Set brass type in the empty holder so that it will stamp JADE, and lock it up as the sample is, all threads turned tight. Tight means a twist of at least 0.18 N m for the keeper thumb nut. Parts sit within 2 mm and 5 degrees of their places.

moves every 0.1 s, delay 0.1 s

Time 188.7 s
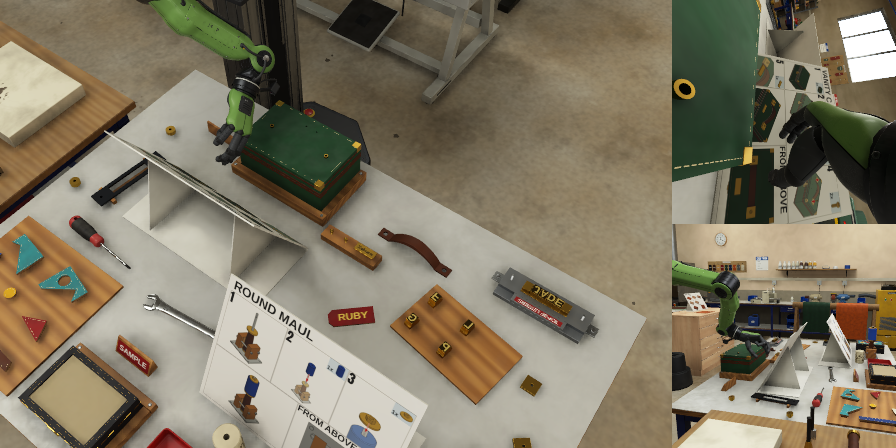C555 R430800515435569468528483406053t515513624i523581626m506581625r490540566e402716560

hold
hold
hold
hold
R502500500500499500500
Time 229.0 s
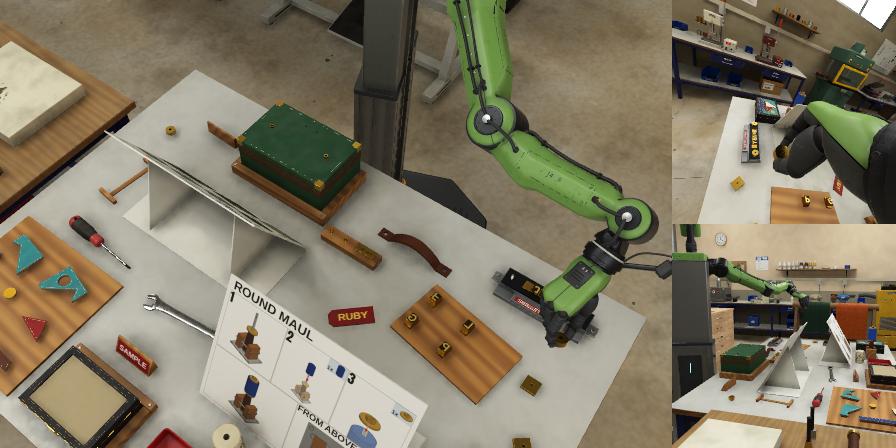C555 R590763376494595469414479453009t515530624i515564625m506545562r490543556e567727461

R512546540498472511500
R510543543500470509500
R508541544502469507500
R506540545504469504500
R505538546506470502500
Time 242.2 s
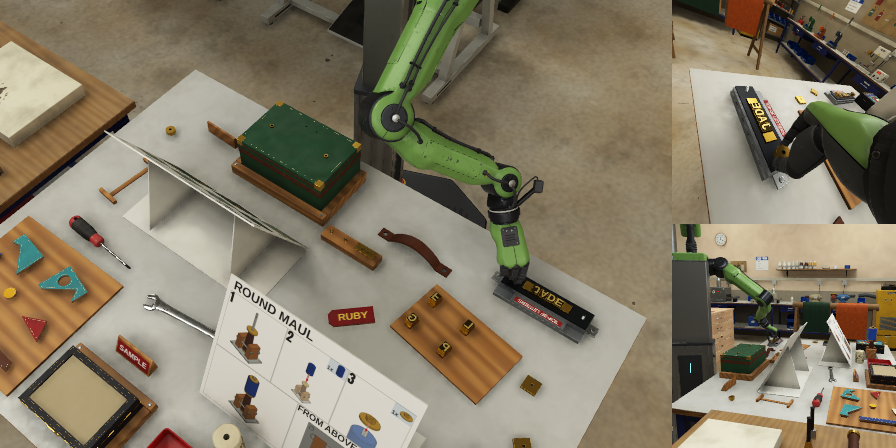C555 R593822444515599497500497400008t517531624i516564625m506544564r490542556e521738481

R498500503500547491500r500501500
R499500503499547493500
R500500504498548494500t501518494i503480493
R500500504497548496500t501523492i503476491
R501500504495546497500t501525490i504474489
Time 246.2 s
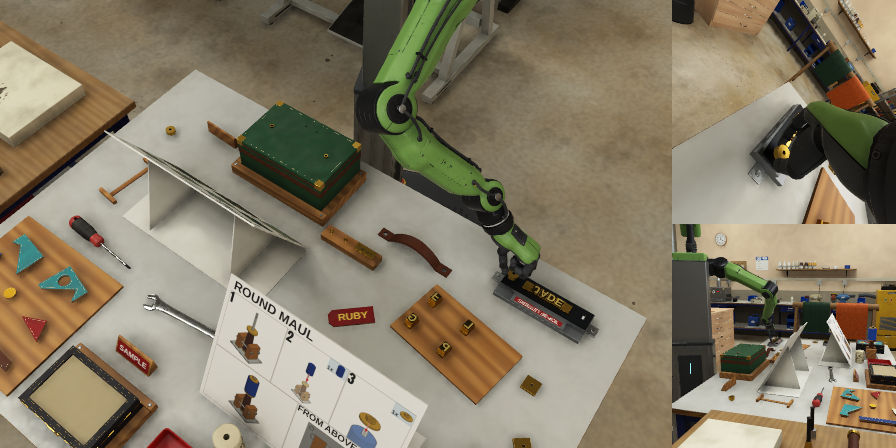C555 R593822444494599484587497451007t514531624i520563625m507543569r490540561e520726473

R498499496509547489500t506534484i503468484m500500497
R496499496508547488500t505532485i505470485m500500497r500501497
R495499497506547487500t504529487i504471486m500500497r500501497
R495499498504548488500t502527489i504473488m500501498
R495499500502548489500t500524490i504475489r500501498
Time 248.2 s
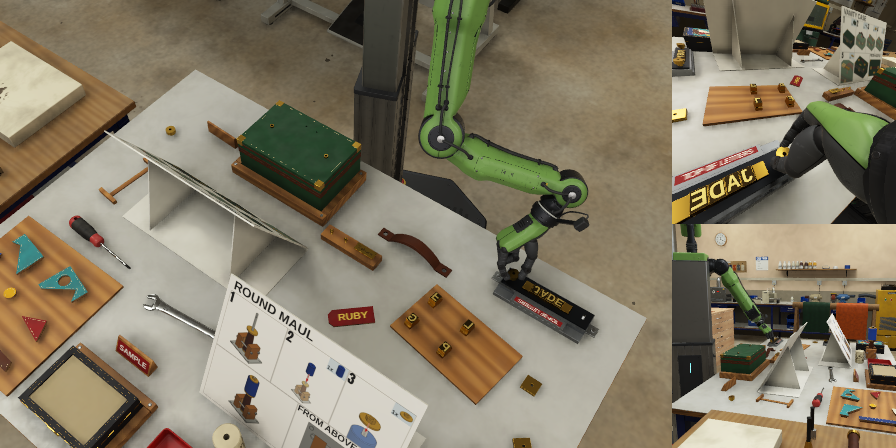C555 R593822443504593463401500489007t519531624i516562625m507545563r490544555e552763493

R498499505505473501500t500497500i501502500
R497499503507459502500t498496500i500502500
R497499500506451503500t499496500i501502500
R499500498504449504500t497494500i499505500m500499505r500498504
R501500498503450506500t497496500i499506500m500499506r500499505
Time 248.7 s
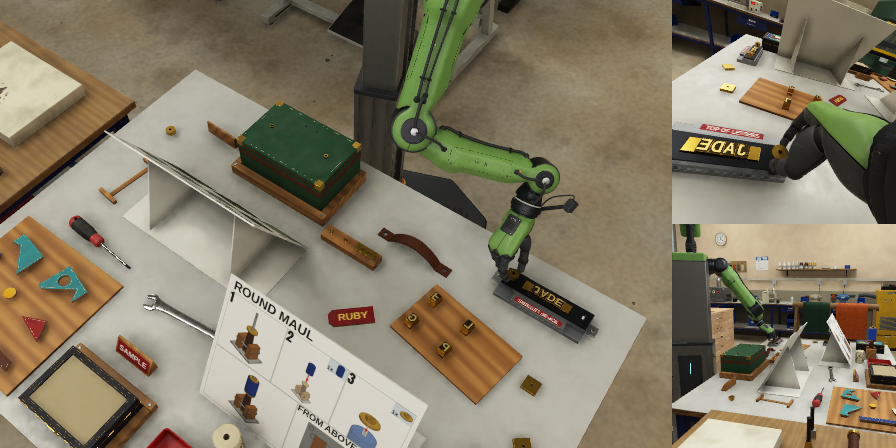C555 R592822445519596480427500432015t520526624i517567625m507545563r490544555e536757491

R502500499502451508500t496497500i498504500m500500506r500499505
R502500499500450509500i499501500m500500506r500499506
R502500500499451510500m500500505
R502500500498451512500t499500500m500499504r500499504
R502500500496451513500r500499502
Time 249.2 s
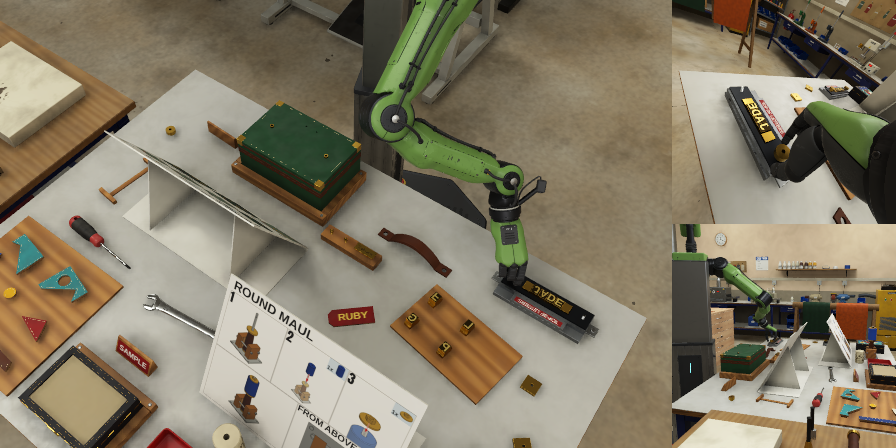C555 R593822445512599497510496401020t516523624i515571625m507544572r490541564e521740482

R503500501494451513500
R503500502492452512500
R501500503490452511500
R500500503489451510500t500504500i500497500m500500501
R500501503487451508500t500505500i500491500
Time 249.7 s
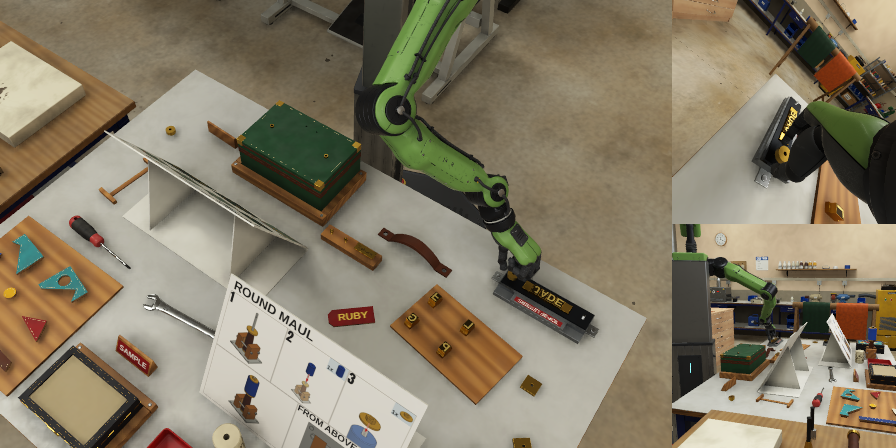C555 R593822445495599485585497447020t515523624i515571625m507543574r490540566e520728474

R499500503485453506500t500505500i500496500
R498501503486459503500t500505500i500495500
R498501502489470501500t500504500i500497500
R499500501497492500500t500507498i501493498m499500499
R501499499505514500500t501520493i503480493m500500497r500500498
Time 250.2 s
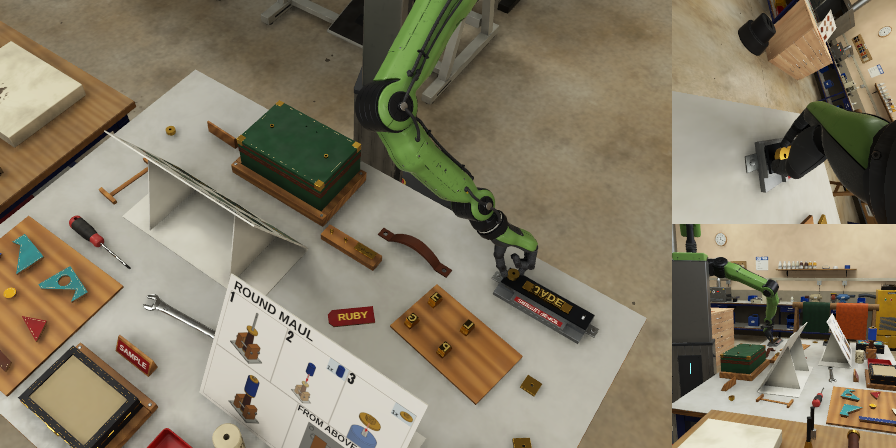C555 R593823445506592462599500515010t516528625i515564626m507543574r490540566e520723472

R503499498511532498500t502527489i505473488r500500497
R502499497514542496500i504475489m500500497
R501499496514546493500t502528489i505474488m500500497r500500497
R500499496513547492500t502528488i506471487m500500497r500500497
R499499496511547490500t502527489i504472487m500500497
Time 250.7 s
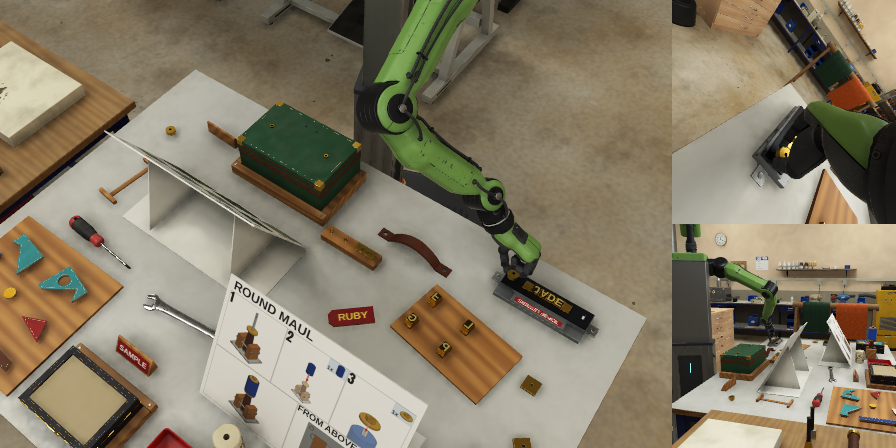C555 R594822445495599487583496444005t516533623i516562625m507543569r490540561e520727474

R497499497509547489500t502524491i504474489m500500497r500501497
R496499497508548488500t501521492i504477490m500500497
R495500499506548488500t501517494i503479492m500500497r500501497
R494500500504547489500t500513496i503482494m500500497
R494500501503547489500t500510497i503484495r500501498
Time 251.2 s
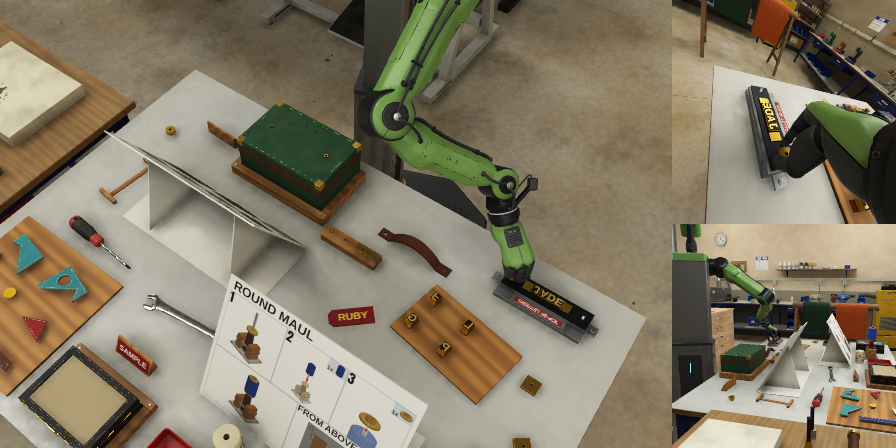C555 R594822444511599498518496402005t517534623i515563625m507544565r490541558e520736480

R494500502501548490500t499509497i502485495m500501498
R494500504500548492500t499508497i501486495r500501499
R495500505499548494500m500501499r500501499
R496500506498548495500t498511496i502483494
R497500507497548496500t498517494i504477491
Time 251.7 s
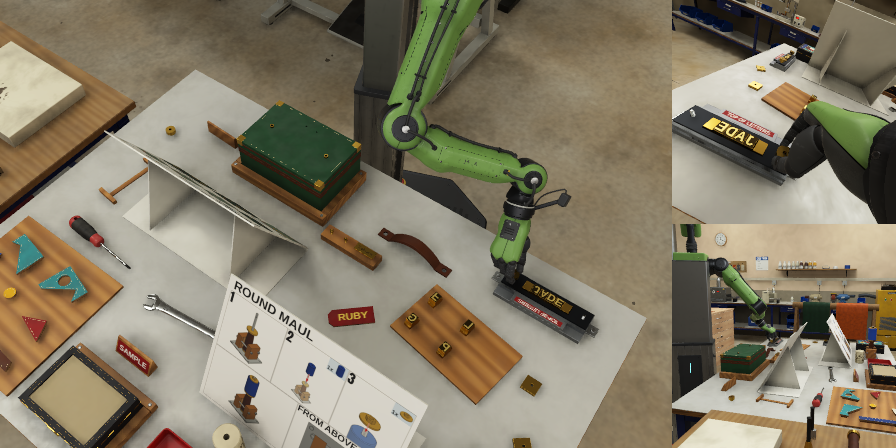C555 R593822444521596483435500424007t518532624i515564625m507545563r490543556e529752489

R498500508496547497500t498522492i504474489
R499500508495542499500t498523491i504473488
R500499508495534500500t498525490i500473487
R499499505497520501500t502531486i495470484
Rt504532485i500468483
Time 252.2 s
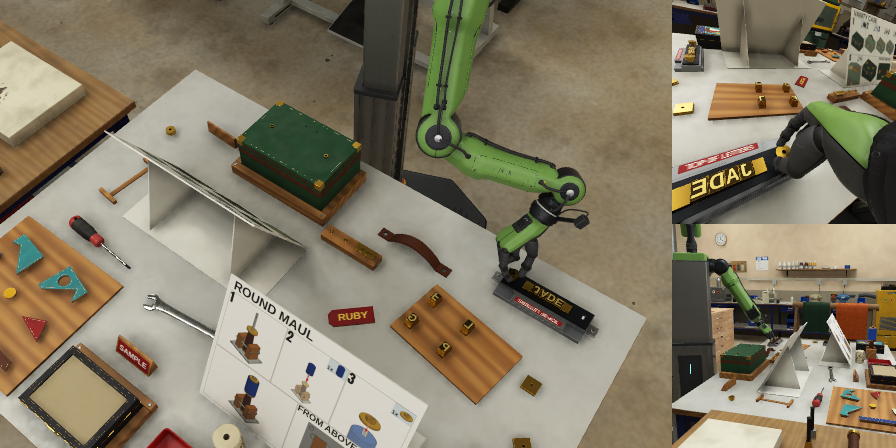C555 R593823443504593464401500488006t516532623i519561625m507545563r490543555e552763493

R498499509500501500500t503530487i503470485
Rt500526489i503474488
Rt498522491i503479491
Rt497515495i502486495
Rt499505499i500495499
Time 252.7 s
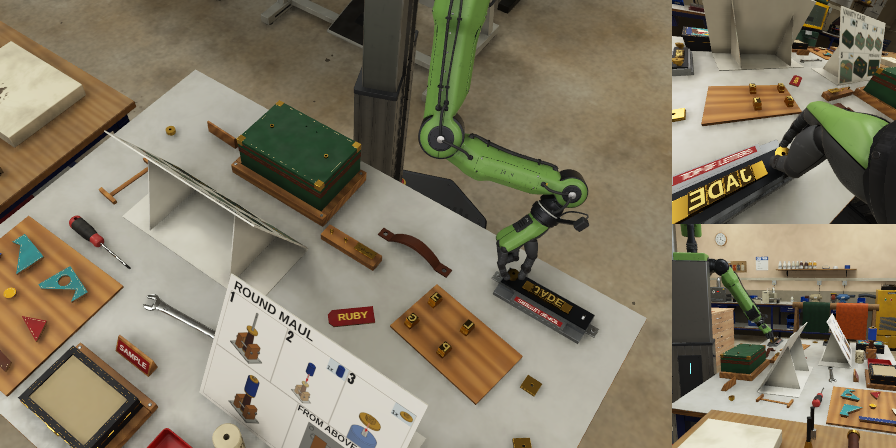C555 R593823444503593463401500490007t521531624i517561625m507545563r490543555e552763494

Rt500499500i499500500
Rt499498500i499501500
Rt498498499i499502499
Rt498497499i500502499
Rt496494500i500506500m500499505r500498504
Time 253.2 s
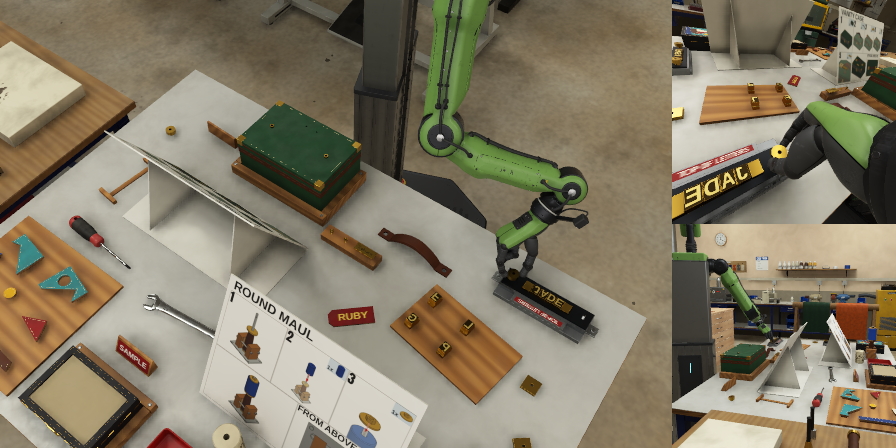C555 R593822445504593463401500490013t522527624i516566625m507545563r490543555e552763494

Rt494494500i499507500m500498507r500499505
R500501500501499500500t495497500i499505500m500498508r500500506
R500500500502493500500t497500500i500501500m500500506r500499506
R499498500503484500500i500499500m500501504r500499505
R498498499505471500500m500501503r500498504
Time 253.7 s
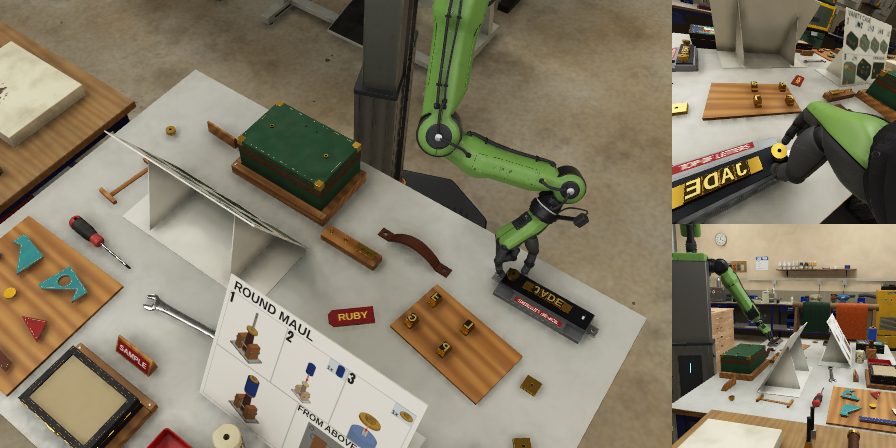C555 R593822445506594466402500482020t516522624i515572625m507543572r490541563e550763494

R498499498505461501500
R498499498505457503500t499500500
R499499498504456504500
R501500498503455505500
R501500499502455506500
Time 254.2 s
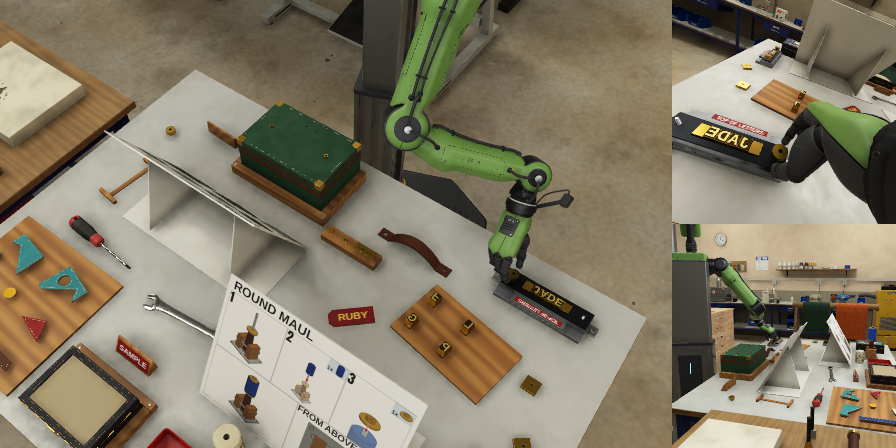C555 R592822445520597484439500421020t515523624i515571625m507543574r490540566e532755490

R501500499501456507500
R502500499500456508500
R502500499498456510500
R502500500497456511500
R502500501496457511500
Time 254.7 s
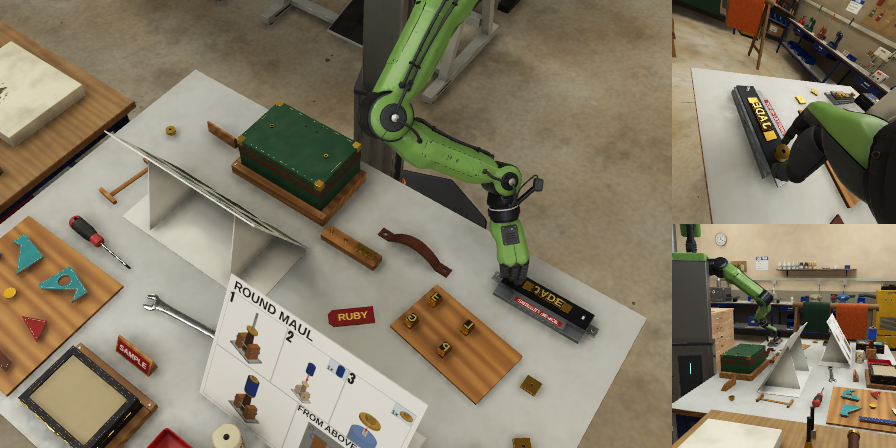C555 R593822445508600498525496403020t515523624i515571625m507543574r490540566e520736480

R502500501494457511500
R502500502492456511500
R502500502491456510500
R501500503490456509500
R500500503489458508500
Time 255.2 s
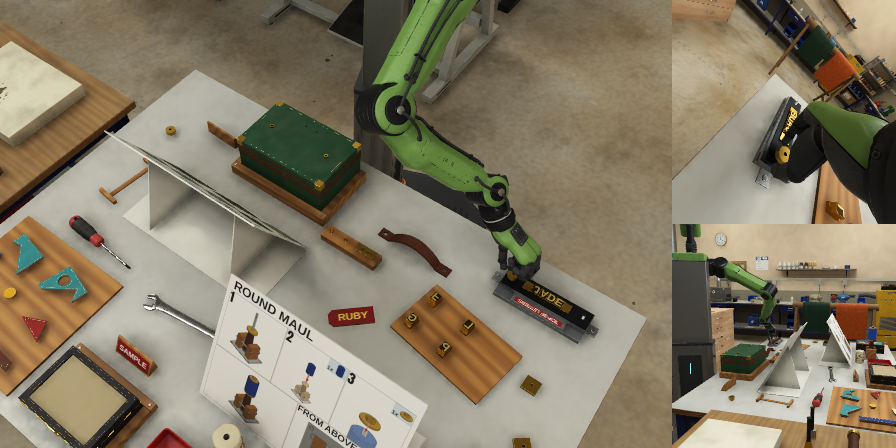C555 R593822445495599486584497446020t515523624i515571625m507543574r490540566e520728474

R500500502489464505500
R499500502491472503500
R499500501495484501500
hold
R500499500500499500500
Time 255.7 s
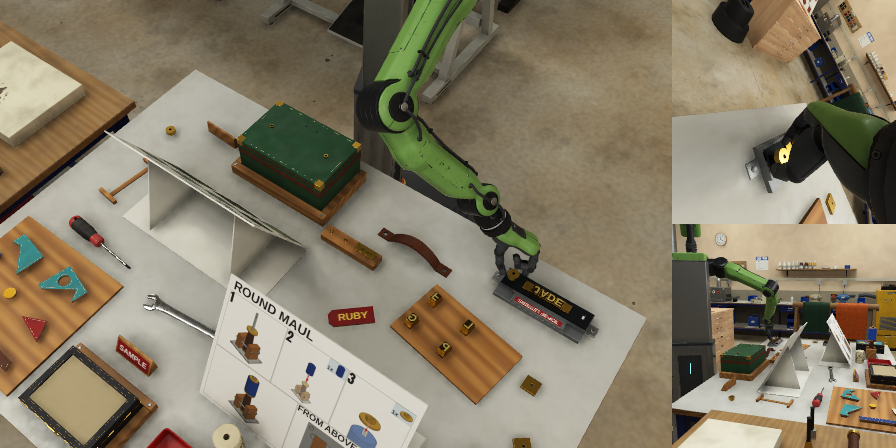C555 R593822445499595469600499494020t515523624i515571625m507543574r490540566e520724472

R500499501
hold
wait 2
R499501498t500504500i500493500
R498502497500502500500i500491500
R499501497502510499500i500496500
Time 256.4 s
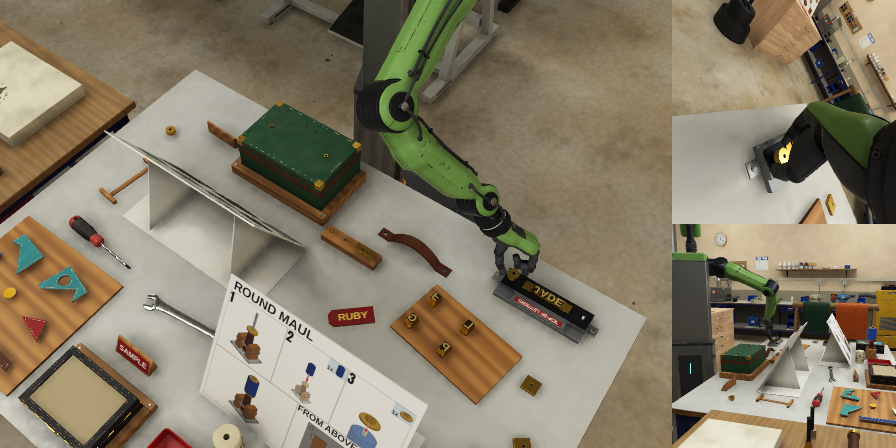C555 R593822445499595470600499494018t515523624i515570625m507543574r490540566e520723472

R500500498506521498500t500503500i500499500
R501500497510534496500t500503500i500501500
R500499497512543493500t500503500
R500499497512547490500t500503500
R499499498511548488500t501506499i501492498
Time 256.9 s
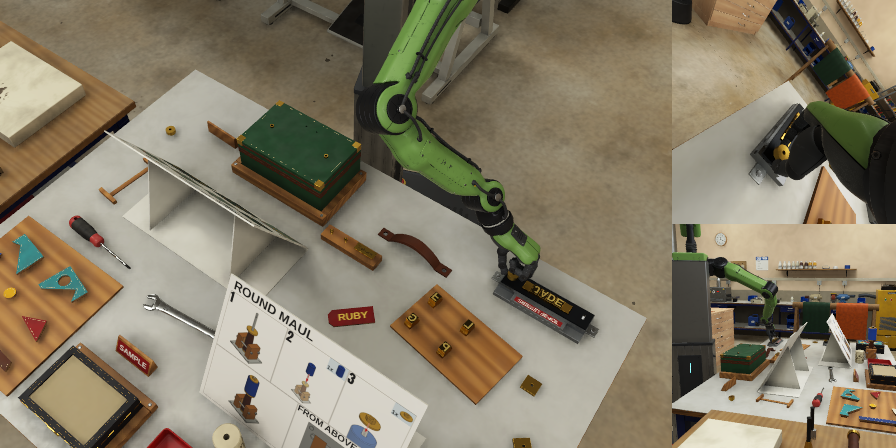C555 R593823444494599484586497450012t515529624i515567625m507544574r490540566e520726474

R499499498509549487500t502519494i503478493m500500497r500501498
R498500499506548487500t504532486i506466485r500500497
R498500500505548488500t505534484i506466484m500500497
R498500501503548488500t506534484i507466484m500500497r500500497
R498499501501549489500m500500497r500500497
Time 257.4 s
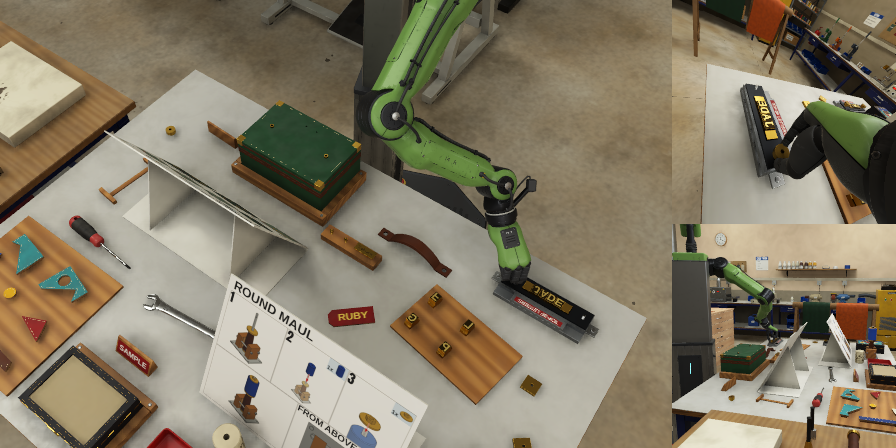C555 R592823444512599498514496401007t514531623i515564625m507544571r490540563e520737481

R498500501500549491500t506532485i506467484m500500497
R499500501499549493500t505529488i505471488m500500497r500501497
R499500502498548494500t504522492i503479492m500500497
R500500502496548495500t504516495i501485495m500500497r500501497
R500500502495548497500t505509498i500491498m500500497r500501497
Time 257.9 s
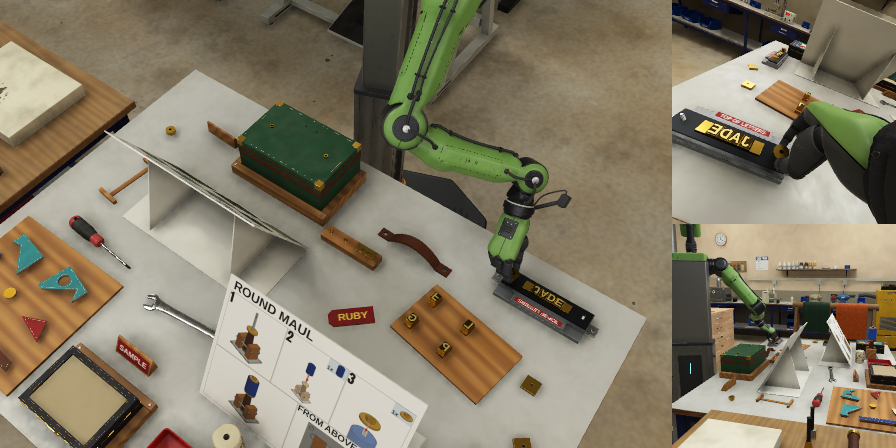C555 R592823444520596481430500428008t513531624i517564625m507544567r490541559e532755490

R501500502495543498500t504509498i501493498m500500497
R501500502494535500500t504510497m500501498r500501498
R500500501496520500500r500501499
R499500500499507500500t503513497i501491498
R499500500500501500500t503515496i502489497
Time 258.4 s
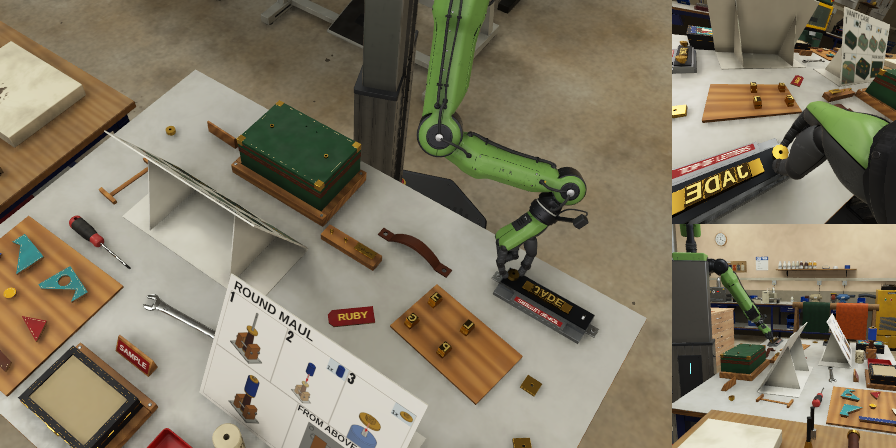C555 R593823445504593464401500488010t515529624i515564625m507545563r490543556e551763494

Rt503519494i502486495
R499500500500499500500t503516495i502488496
R499499499501495500500t501505499i500496499
R498499499502489500500t500499500i500501500
R497498498504474500500t500498500i500503500
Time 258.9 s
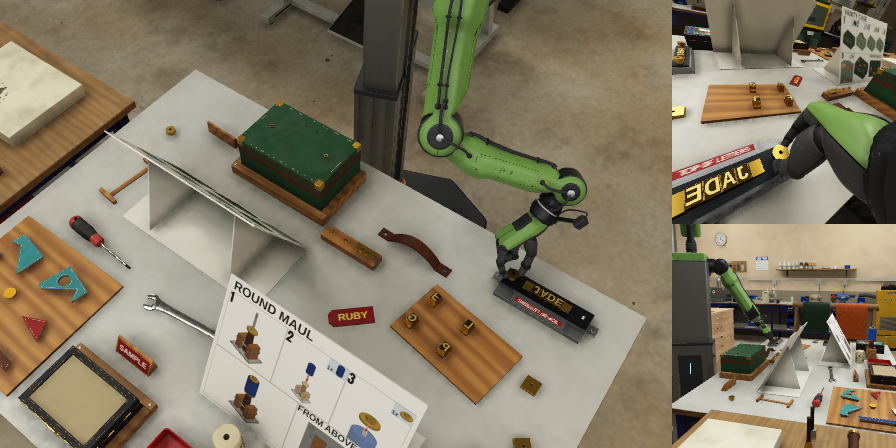C555 R593823445505593464401500487010t515529624i515563625m507545563r490543555e551763494

R497498497506459501500t500497500i500504500
R497499497506451503500t500497499i500504500
R498500498504450505500t500497500i500504501m500499505r500498505
R501499499503450506500m500498507r500499505
R502499499502450507500t500499500i500502500m499499509r500500506
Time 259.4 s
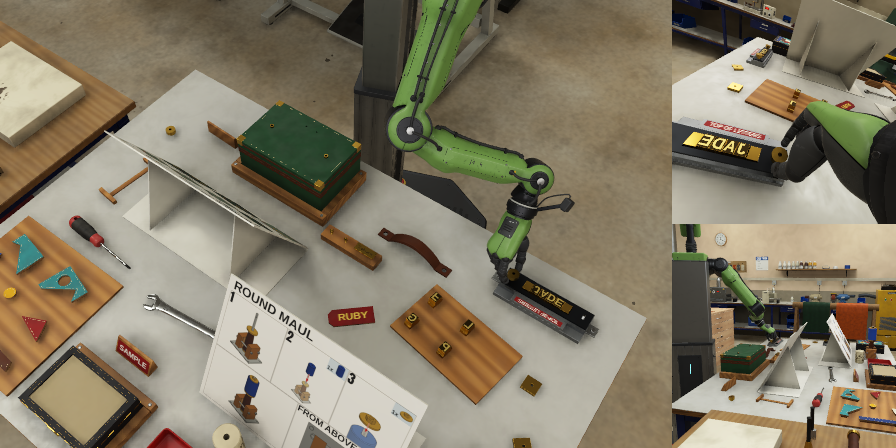C555 R591822444520597484440499420019t515523624i515569625m507544565r490542558e528750488

R502500499501450509500i500501500r500499506
R503500500500450511500
R503499500498450512500m500500502r500499504
R503500501496451513500m500500502
R503500501494451513500r500500501
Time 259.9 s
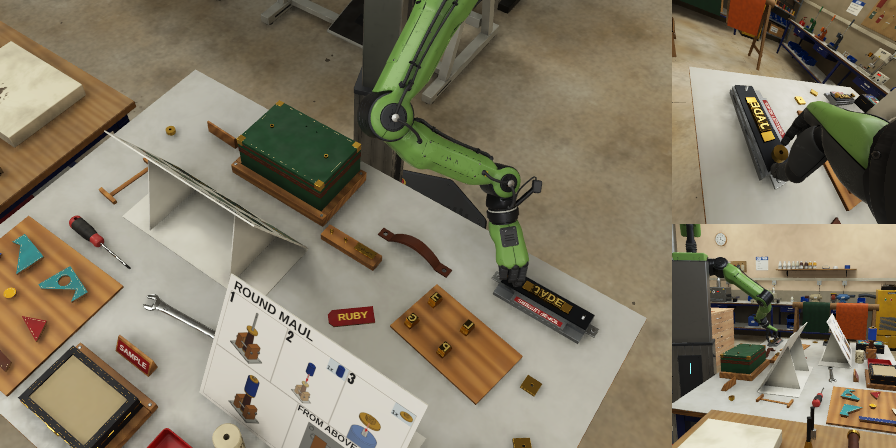C555 R592822444510600497519496402020t515522624i515571626m506543573r490540565e520736480

R502500502492452513500
R502500502490452512500
R501501503489451510500t500503500i500495500
R500501503487451508500t500504500i500494500
R498501503486452506500i500494500
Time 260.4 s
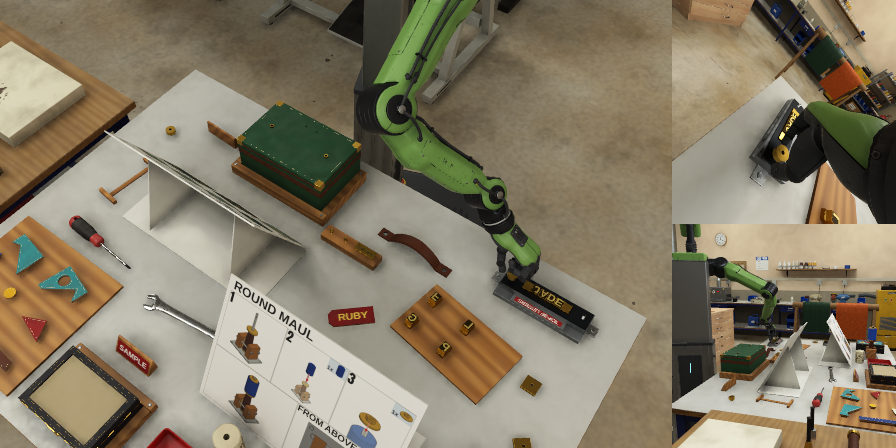C555 R593822444494598482589497455019t515523624i515570626m506543574r490541566e520726473

R498501503486459503500t500504500i500494499
R498501503489470501500i500499499
R499501501497492500500t500503500
R500500499505514500500t500504500
R502500498511532498500t500506499i501492499
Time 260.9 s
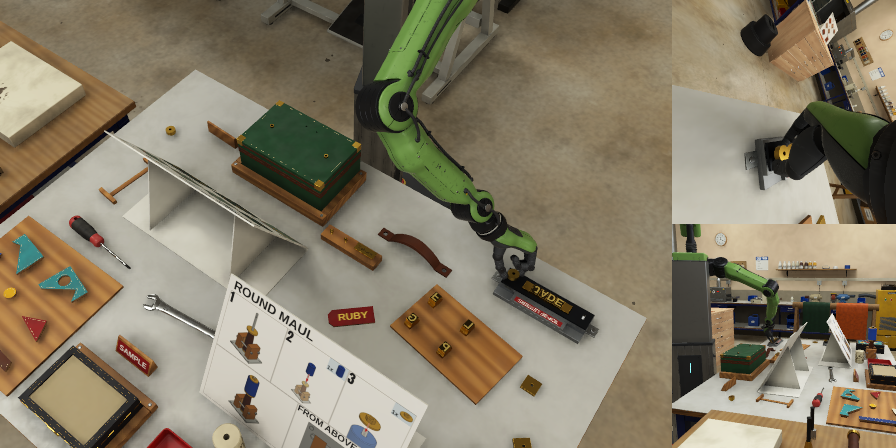C555 R593823444505592462599500514012t516528624i515566625m506543574r490541566e520723472

R502499498514542496500t501519493i503478493m500500497r500500497
R501499497514547494500t504531486i506467485
R500499497513547492500t505533484i506465483m500500497r500500497
R499499497511547489500t505532485m500500497r500500497
R498499498510547488500t504531486m500500497
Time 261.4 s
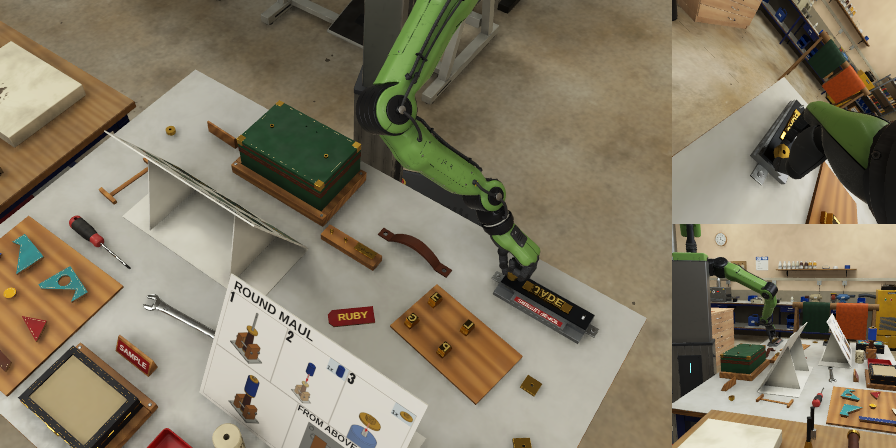C555 R593823444495599487582497443007t515532623i515564625m506543571r490541563e520727474

R498499499508547488500i505467484m500500497r500500497
R498499499506547488500t503528488i505468486m500500497r500501497
R497499499504547488500t503526489i504471487m500500497
R497499500502547488500t503524491i504472489m500500497r500501497
R497499501501547490500t502523491i504475490m500500497
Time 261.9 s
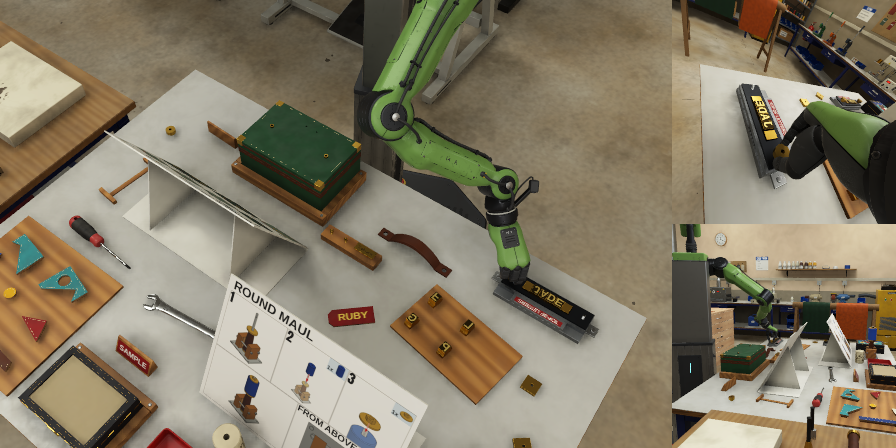C555 R592823444515599497500497400008t516531624i515564625m506543566r490542559e522742483

R498499501500547491500t501521492i504477491r500501498
R498499502499547493500t500520493i503480492m500501498
R499500502498547494500t500519494i503482494r500501499
R499500503496548496500m500501499
R500499503495547497500t502522492i504481493
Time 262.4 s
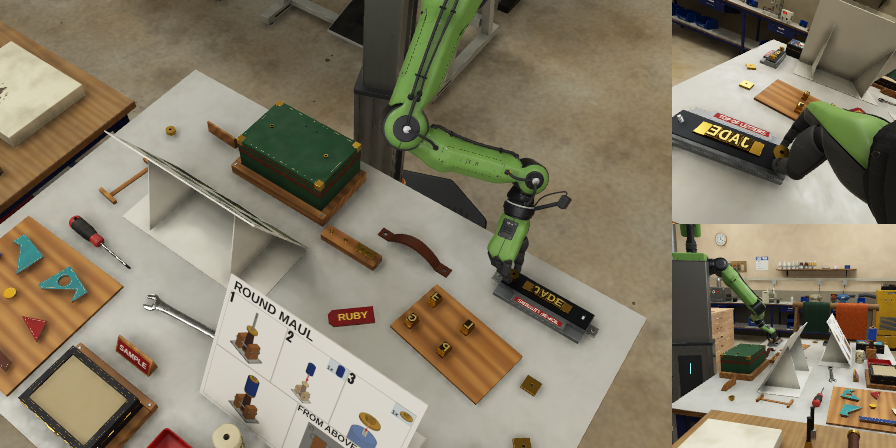C555 R592823444520596481429501430009t516529624i515563625m506544563r490543556e533755491

R501500503495541499500t502523492i503480493
R501500502495533500500
R500499502496520500500t503526491i503477491
hold
Rt503524491i504478491
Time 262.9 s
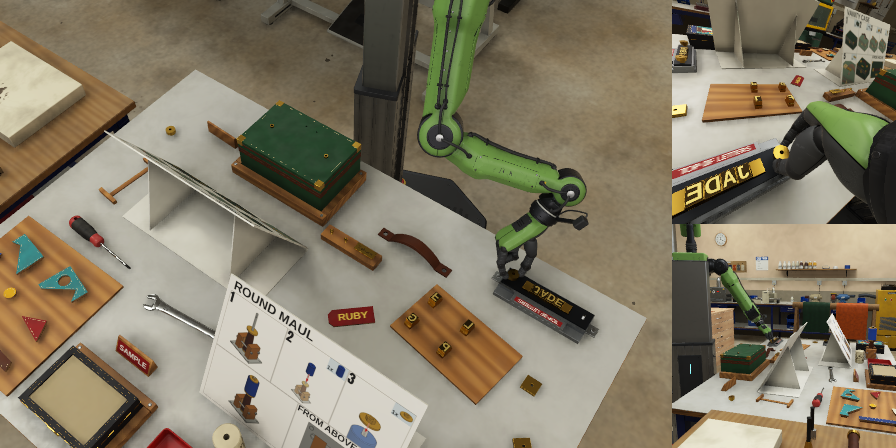C555 R593823444504593464401500489009t515530624i515563625m506545563r490543556e551763494

Rt502523492i503479492
Rt501517495i502485495
R498499501501495500500t500506499i501495499
R498498501502488500500t500499500i501501500
R497498499505473500500t500498500i501502500
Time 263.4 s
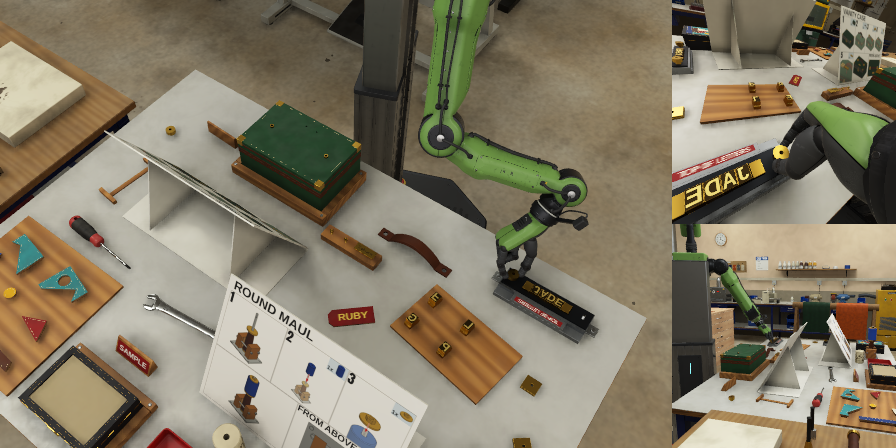C555 R592823444504593464401500488010t516529624i515563625m506545563r490543556e551763494

R497498498506458501500t499498500i500503500
R497498498506450503500t499497500i500504500
R499498498504449505500t499496499i499505500m500499505r500498504
R501499498503449506500i499505500m500498507r500497506
R502500499502449507500t500498500m500498508r500498508
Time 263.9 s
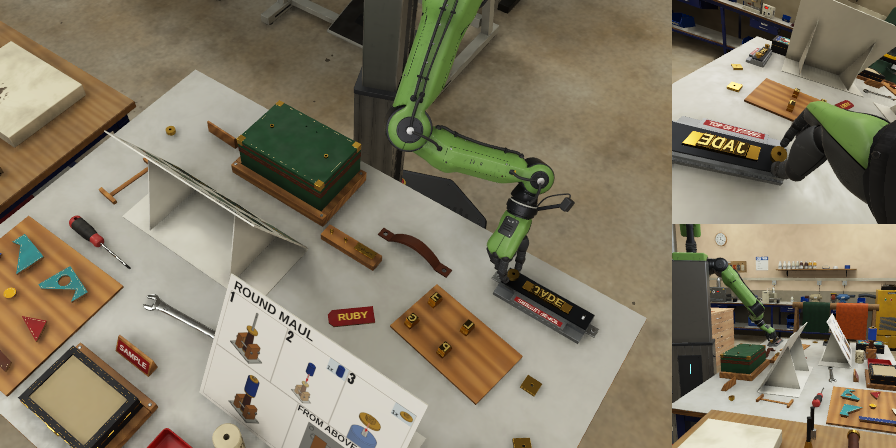C555 R591822444519596482433499426017t515524624i516568625m506544564r490542556e531754490

R502499499501450509500m500500506
R503499500499450511500t500501500m500501504r500500504
R503499500498450512500t500501500m500500502
R503500501496451513500m500501502
R503500502494451513500r500500501
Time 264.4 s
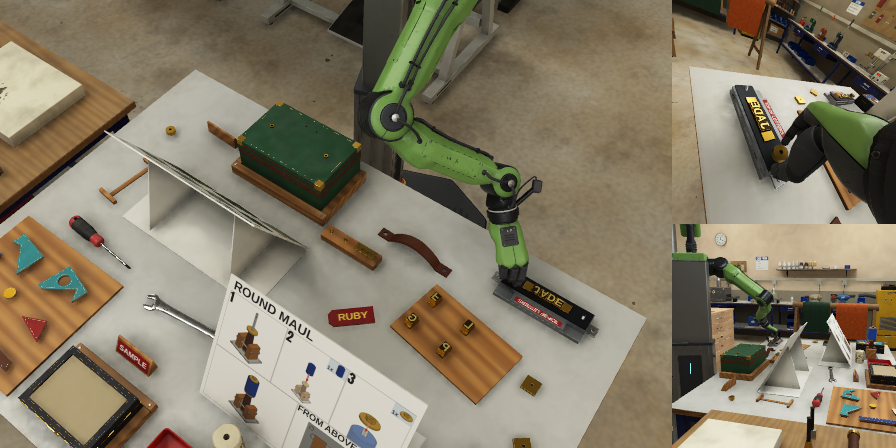C555 R592822444509600497519496402020t515522624i515571625m507543573r490540565e520736480

R502500502492451513500
R501500502490451511500
R501500503489451510500t500504500i500496500
R500501503487452508500i500495500
R499501504486453506500t500504500
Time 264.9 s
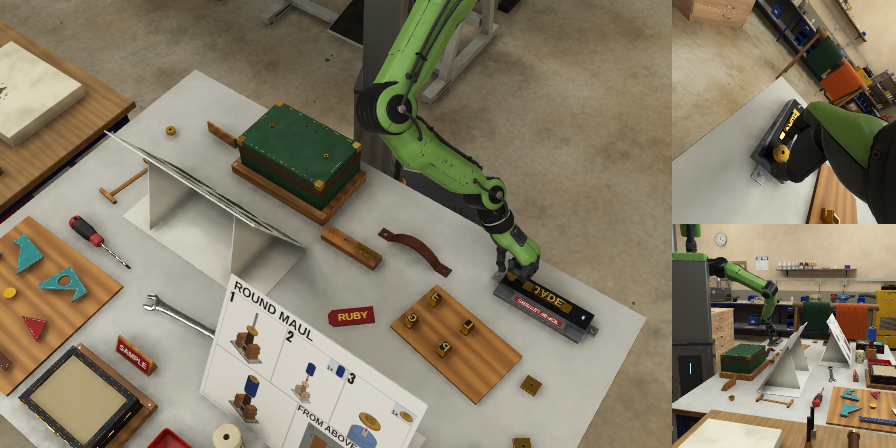C555 R593822444494598482590498456019t515523624i515571625m507544574r490540566e520726473

R498502503486459503500t500504500i500495500
R498502502489469501500t500504500i500495500
R499501501497492500500
R500500499505514500500t500505499i501493498
R502500498511532498500t501518494i503480493m500500497r500500497
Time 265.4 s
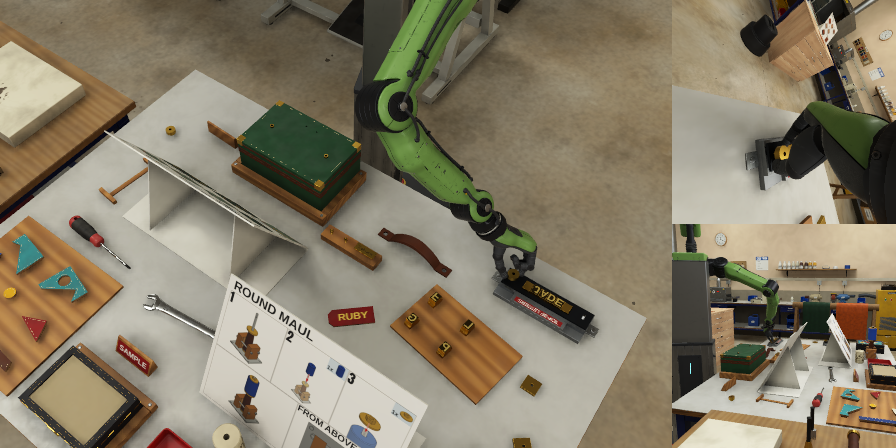C555 R593823445505593462599500514011t515529624i515565626m507544574r490540566e520723472

R502499497514542496500t504529488i506469486
R501499497514547494500t504529488m500500497r500500497
R499499497513547491500t504529488i506469486m500500497r500500497
R499499497512547490500t503527489i506470487m500500497
R498499498510547489500t502526490i505471488m500500497r500500497
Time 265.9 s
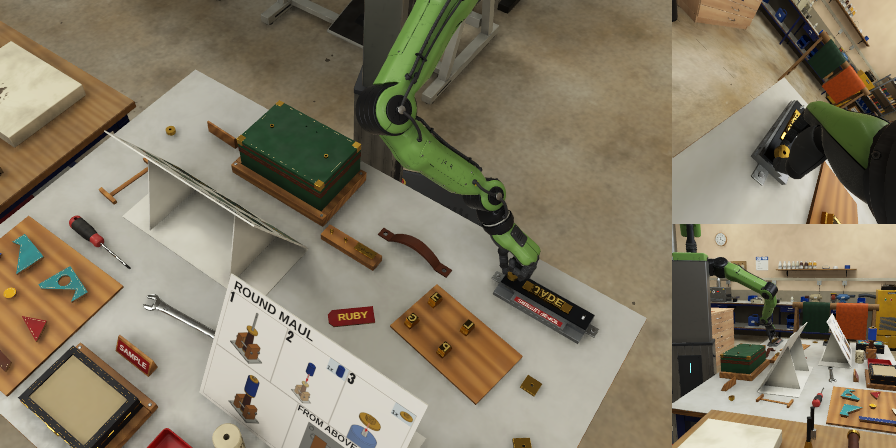C555 R593823444495599487582497443008t516532624i515564625m507544571r490540562e520727474

R497499499508547488500t502524491i505473489m500500497r500501497
R497499499506547488500t501521492i504475490m500500497
R497499500504547488500t502519493i503476491m500500497r500501497
R496500501502547489500t501518494i504478492m500500497
R496500501501547490500t500517494m500500497r500501498
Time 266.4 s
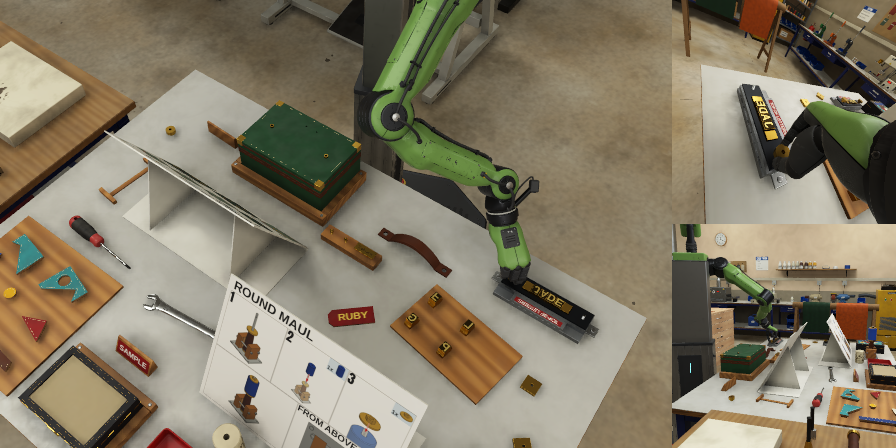C555 R593823444513599498509497400008t516531624i515564625m507544566r490541558e521738481

R497500502500548491500m500501498
R498500502499548493500t500519494r500501499
R498500503498547495500
R499499504497547496500t501522493i503479492
R500500504495547497500
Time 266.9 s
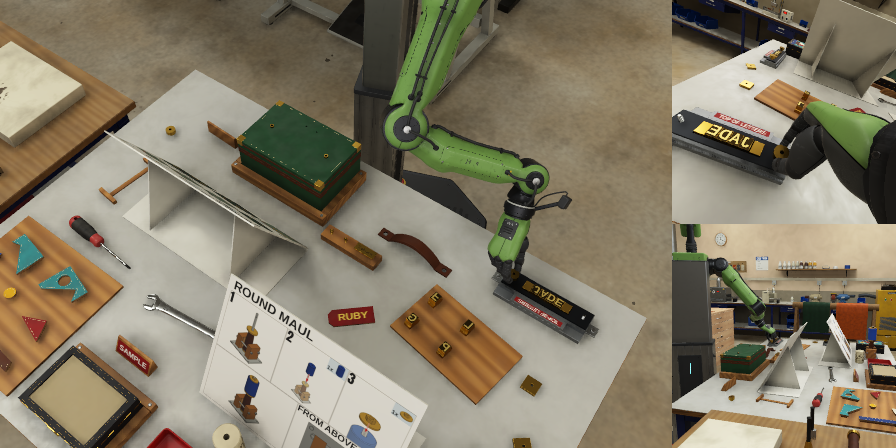C555 R592823444520596481429500430009t516530624i516563625m507545563r490543556e533755491

R500500504494542498500
R500500503494534500500t501521493i503481493r500501500
R500500502497520500500
Rt501520493i502482493
R499499501500501500500i502482494
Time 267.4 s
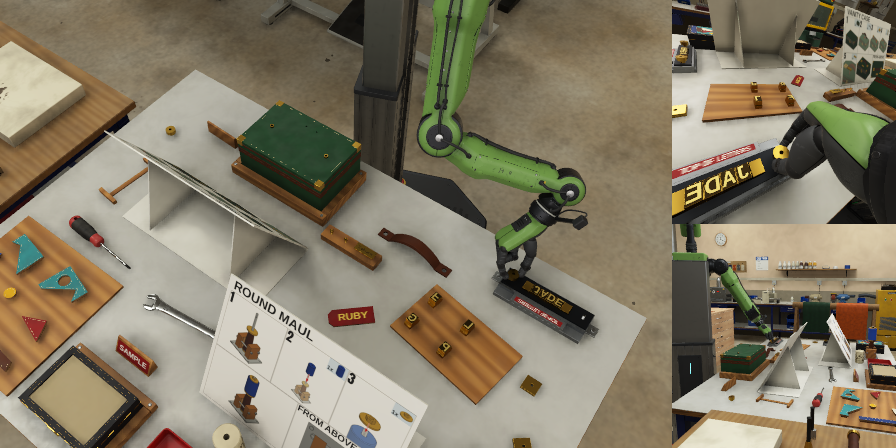C555 R593823444504593464401500488010t516529624i516563625m507545563r490543556e551763494

hold
Rt500516496i502487496
R499499501501495500500t500505499i501495499
R498499501502488500500t500499500i500501500
R497498500505473500500t500498500i500502500
